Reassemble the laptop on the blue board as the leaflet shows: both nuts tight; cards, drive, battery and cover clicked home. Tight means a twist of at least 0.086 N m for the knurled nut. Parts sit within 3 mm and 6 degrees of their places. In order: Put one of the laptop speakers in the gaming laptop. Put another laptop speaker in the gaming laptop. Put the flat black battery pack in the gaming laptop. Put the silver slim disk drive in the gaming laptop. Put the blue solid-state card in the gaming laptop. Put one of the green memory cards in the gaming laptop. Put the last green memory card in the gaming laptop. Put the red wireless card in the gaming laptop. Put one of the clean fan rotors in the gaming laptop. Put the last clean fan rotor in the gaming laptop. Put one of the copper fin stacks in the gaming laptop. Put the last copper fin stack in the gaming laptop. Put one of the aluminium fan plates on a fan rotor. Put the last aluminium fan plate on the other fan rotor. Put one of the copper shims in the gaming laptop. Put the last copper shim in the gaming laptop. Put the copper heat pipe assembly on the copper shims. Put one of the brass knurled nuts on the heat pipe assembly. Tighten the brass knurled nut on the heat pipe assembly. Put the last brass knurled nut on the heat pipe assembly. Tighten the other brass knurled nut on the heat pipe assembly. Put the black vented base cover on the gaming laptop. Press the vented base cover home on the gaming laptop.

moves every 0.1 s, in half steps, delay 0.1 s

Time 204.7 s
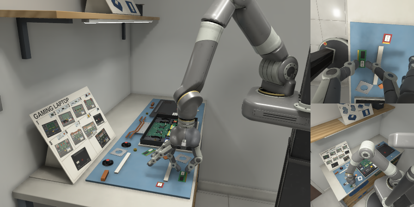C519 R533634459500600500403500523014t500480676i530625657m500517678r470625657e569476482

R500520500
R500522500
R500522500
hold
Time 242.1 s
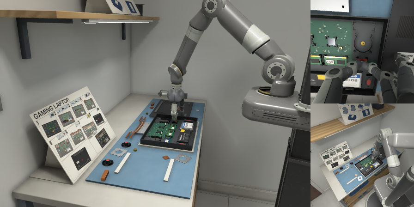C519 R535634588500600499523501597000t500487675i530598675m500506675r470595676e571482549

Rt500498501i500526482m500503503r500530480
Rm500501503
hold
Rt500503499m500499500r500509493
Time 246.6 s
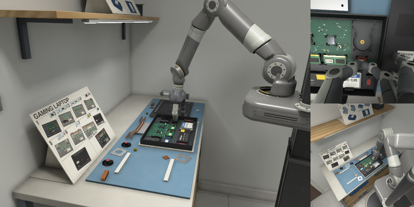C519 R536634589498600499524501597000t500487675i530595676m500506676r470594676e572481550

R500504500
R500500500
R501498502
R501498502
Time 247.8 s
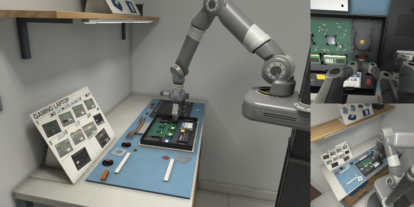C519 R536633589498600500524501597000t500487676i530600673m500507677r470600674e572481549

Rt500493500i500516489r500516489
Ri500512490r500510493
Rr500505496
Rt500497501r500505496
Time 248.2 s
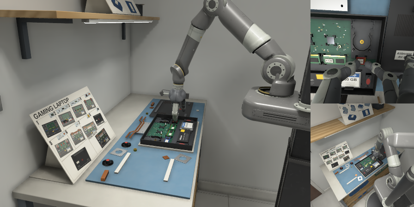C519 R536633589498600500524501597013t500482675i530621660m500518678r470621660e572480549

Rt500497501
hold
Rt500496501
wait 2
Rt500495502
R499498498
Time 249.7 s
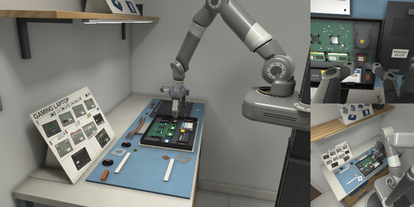C519 R536628589498600500524501597016t500479676i530625657m500518678r470625657e574477547

hold
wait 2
R488492481t500492500m500509500
R472486460t500491500
R452488433m500508500
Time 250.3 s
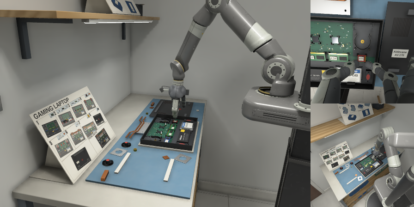C519 R534627586498600500524501597022t500477676i530625657m500521678r470625657e574476544

R435496413
R428500402
R427500398
R427498398
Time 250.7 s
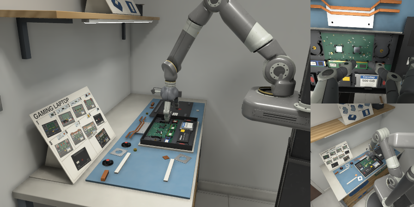C519 R520626567498600500524500597034t500470676i530625657m500527678r470625657e567477530

R425500399499500498500
R427502398
R427500398
R428498400
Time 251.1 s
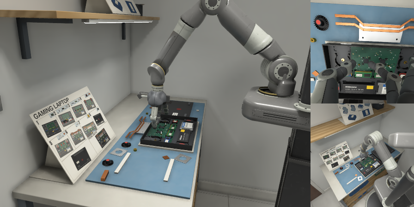C519 R503626545499600500524500597034t500470676i530625657m500527678r470625657e560481515

R428498400
R428502400
R427500398
R427500398
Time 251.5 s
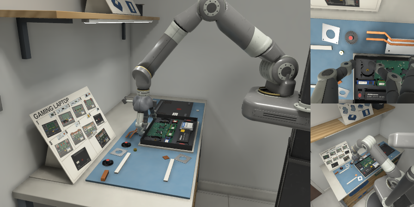C519 R486626522500600500524500597034t500470676i530625657m500527678r470625657e554488502

R428500400
R428500400500498500500
R428500400
R431500403
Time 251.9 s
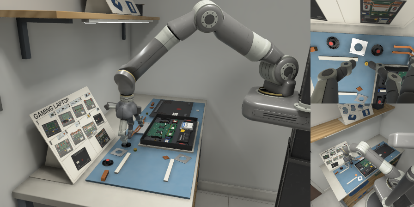C519 R470626500500600500523500597034t500470676i530625657m500527678r470625657e548500491

R435502413
R452514435
R470526461
R485526484
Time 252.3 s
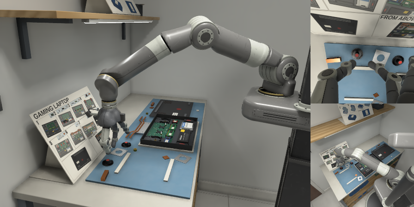C519 R457628483500600501523499597034t500470676i530625657m500527678r470625657e544513485

R494520493
R499514498
R500508500
R501504502
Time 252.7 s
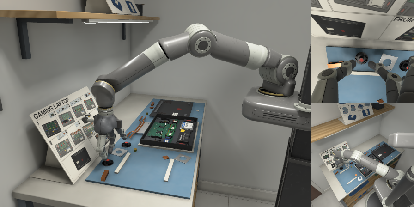C519 R456632482500600500523500597034t500470676i530625657m500527678r470625657e543516485

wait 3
R500500500
hold
hold
R500502500
R500506500499500498500
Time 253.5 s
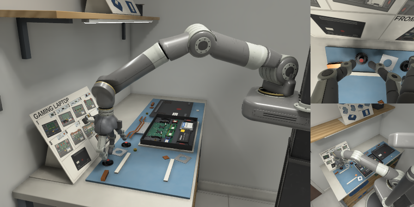C519 R456632482499600500523500597034t500470676i530625657m500527678r470625657e543516485

R500508500
R500510500
R500518500
R500526500
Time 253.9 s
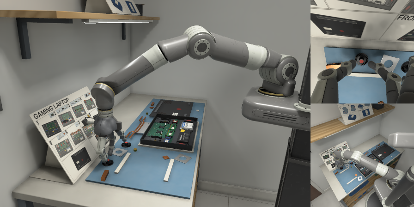C519 R456635482500600500523500597034t500470676i530625657m500527678r470625657e542519485

R500518500
R500506500
hold
hold
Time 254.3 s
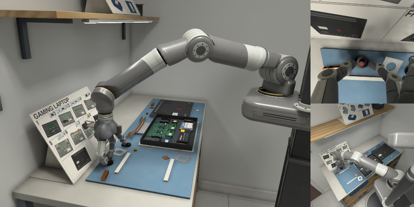C519 R456638482500600500523500597034t500470676i530625657m500527678r470625657e542520485

Rt500504500m500496500
Rt500505500m500495500
Rt500505500m500495500
Rt500505500m500495500
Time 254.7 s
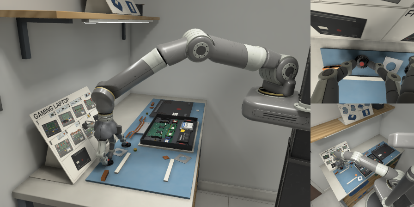C519 R456638481500600500523500597028t500473676i530625657m500524678r470625657e542520485

Rt500505500m500495500
Rt500505500m500495500
Rt500505500m500500499
Rt500503499i500499501m500494498r500499501
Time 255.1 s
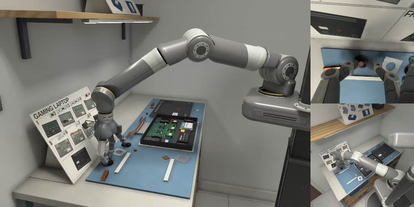C519 R456637482500600500523500597021t500477676i530625657m500521679r470625657e542520485

Rt500508497i500494505m500486495r500494505
Rt500513494i500493506m500477491r500493506
R501500502t500514494i500492506m500476490r500493506
R501488502i500492506r500492506
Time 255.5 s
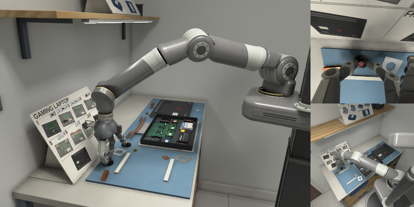C519 R456638482500600500523500597021t500477676i530620661m500521678r470620661e542520485

R500476500i500492506r500492506
R500474500i500492505r500492506
R502482499i500492505r500492505
R500488500i500492505r500492505
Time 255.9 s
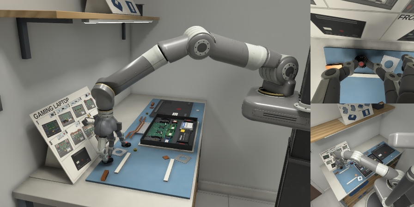C519 R456633482500600500523500597021t500477676i530609669m500521678r470610668e543517485

R500492500i500492505r500492505
Ri500492505r500492505
Ri500491504r500493504
hold
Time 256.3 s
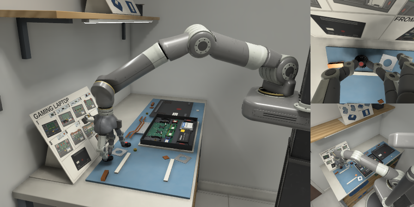C519 R456632482500600500523500597021t500477676i530600674m500521678r470601674e543517485

Ri500495502
hold
hold
R507478509
R518458518500492500500
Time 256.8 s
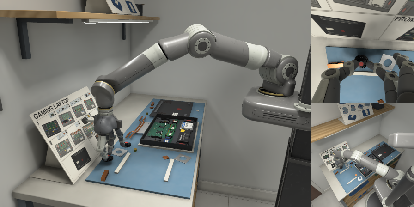C519 R456632482500600500523500597021t500477676i530595676m500521678r470598675e543515485

R541460540500464500500e520428532
R564480565500438500500
R576492582498426501500
R583496584500422500500
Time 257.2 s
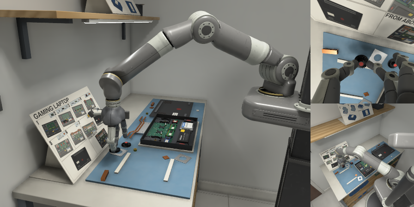C519 R466625492500600500490500600021t500477676i530595676m500521678r470598675e549497495

R585498586500422500500
R585500586499422498500
R586502588501422498500
R585502586502424499500
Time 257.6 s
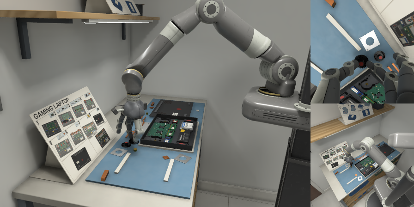C519 R486625511499600499435500576021t500477676i530595676m500521678r470598675e557484511

R579500579500428500500
R571502573499434498500
R551512554501452498500
R530520531501470498500
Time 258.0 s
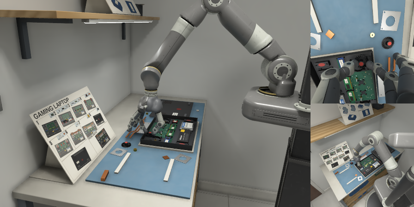C519 R503626528499600499406499533021t500477676i530595676m500521678r470598675e564478525

R514520513499486498500
R506518507
R503514503
R500510500
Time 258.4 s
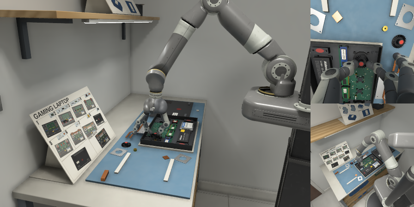C519 R506630531500600499403500523021t500477676i530595676m500521678r470598675e563480527

hold
hold
hold
hold
hold
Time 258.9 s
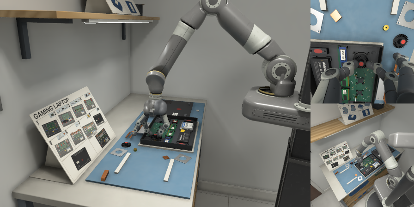C519 R505631531500600499403500524021t500477676i530595676m500521678r470598675e562481527

R502502501501498502500
R502504501
R502508501
R500512500
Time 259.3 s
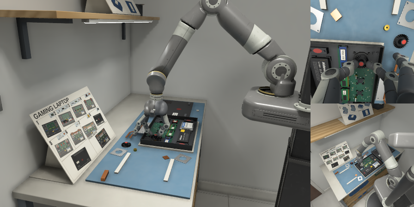C519 R506632531499600499403499523021t500477676i530595676m500521678r470598675e562481527

R500514500
R500512500
R500508500
hold
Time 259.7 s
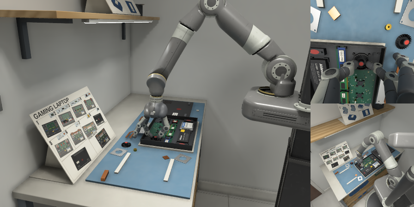C519 R506634531499600499403499523020t500478676i530595676m500521678r470598675e561482527

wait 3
Rt500512495i500503499m500479492r500501499
Rt500505498i500513493m500489496r500512493
Rt500498500i500521488m500500499r500521487
Rt500495500i500526483m500505500r500521486
Rt500494500r500516487
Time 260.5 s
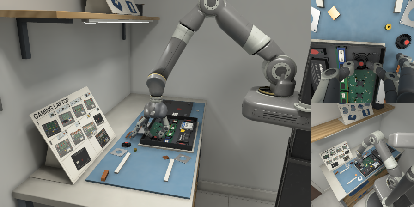C519 R506634531499600499403499523021t500477676i530610668m500521678r470613667e561482527

Rt500493500i500511491m500505500r500506495
Rt500493501m500502500r500505496
Rt500493501r500504497
R504494499t500493502r500504496
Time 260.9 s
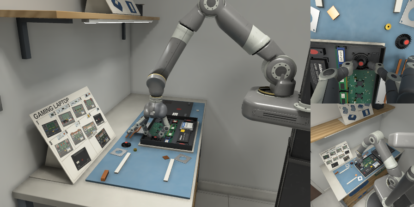C519 R505634531499600499403499523028t500475675i530623659m500526678r470621660e561482527

R504482499t500492502i500503497
R504476499t500493502
R500480500t500499500
R498486501t500503500i500504496
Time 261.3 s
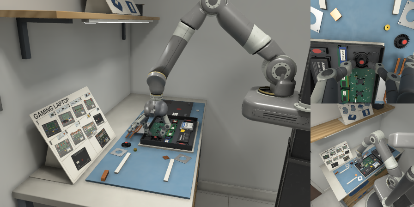C519 R506631531499600499403499523035t500468676i530622659m500526678r470624657e563480527

R498490501
hold
hold
hold
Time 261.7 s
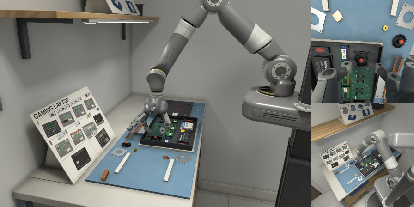C519 R506629531499600499403499523031t500472676i530622659m500526678r470624657e564479527

hold
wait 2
R491488498500512500500t500499500m500502500
R477478494500526500500
R457482487500546500500
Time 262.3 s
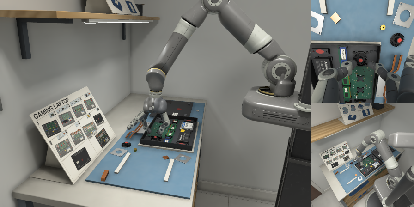C519 R503626530499600500405499532033t500471676i530622659m500527678r470624657e564478525

R439494484500566500500
R430500483499576498500
R428500481499578498500
R428500481500578500500
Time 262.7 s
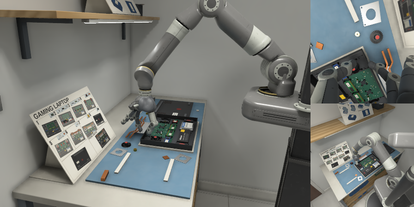C519 R489626527500600499437501577034t500471676i530622659m500528678r470624657e556485517

R428502481500578500500
R435506483500572500500
R446510484501562502500
R464516490501542502500
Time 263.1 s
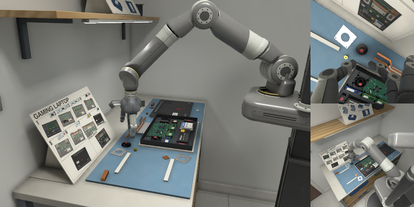C519 R474627523501600499487501599034t500471676i530622659m500528678r470624657e549495508

R480522495501522502500
R492522500
R496518499500502500500
R499512498
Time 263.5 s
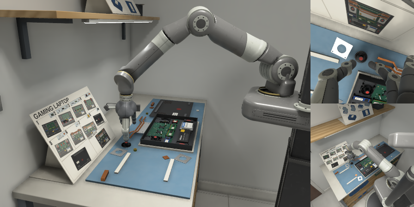C519 R471631523500600500498500600034t500471676i530622659m500528678r470624657e546500507

R500508500
hold
hold
hold
hold
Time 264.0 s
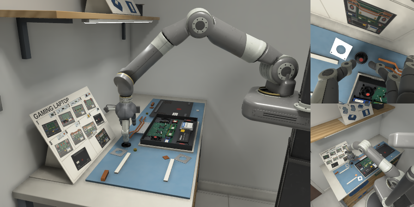C519 R471632523500600500498500600034t500471676i530622659m500528678r470624657e546501507

hold
R498504499499500502500
R495508497
R498514499
R500518500
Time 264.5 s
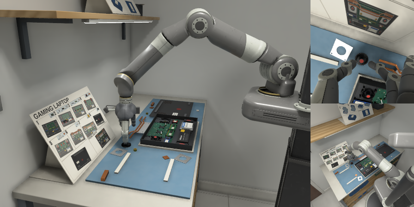C519 R471634522499600499497501600034t500471676i530622659m500528678r470624657e546502507

R500520500
R500518500
hold
hold
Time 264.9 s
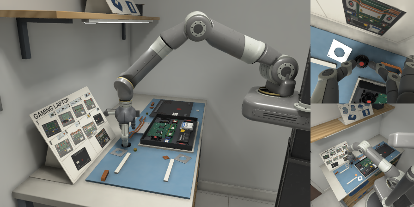C519 R471638522499600499498501600034t500471676i530622659m500528678r470624657e544504507

hold
hold
Rt500505500i500503498m500496500
Rt500506500m500495500
hold
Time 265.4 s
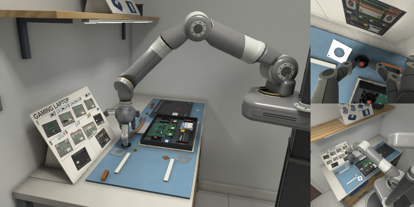C519 R471638522499600499498501600029t500474676i530623658m500525678r470624657e545504507

Rt500506500m500495500
Rt500506500m500501500
Rt500506500m500501500
Rt500503499m500496499
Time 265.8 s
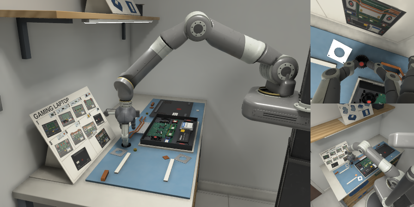C519 R471637522499600499498501600022t500479676i530624657m500524678r470624657e545504507

R501502502t500507497i500495504m500486496r500495504
Rt500512494i500493506m500478492r500493506
Rt500514494i500493506m500476491r500493506
R502500499i500492506r500492506
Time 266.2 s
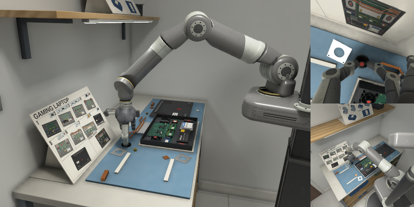C519 R471638522499600499498501600022t500479676i530619662m500523678r470619662e545504507

R502488499i500492506r500492506
R500476500i500492506r500492506
R498474501i500492505r500492505
R500482500i500492505r500492505
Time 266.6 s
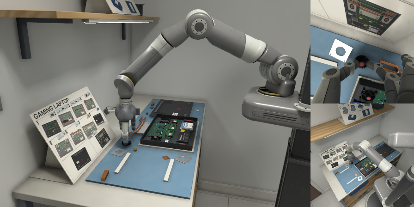C519 R471634522499600499498501600020t500479676i530610668m500522678r470610668e546501507

R500490500i500492505r500492505
R500492500i500492505r500492505
Ri500492504r500492504
hold
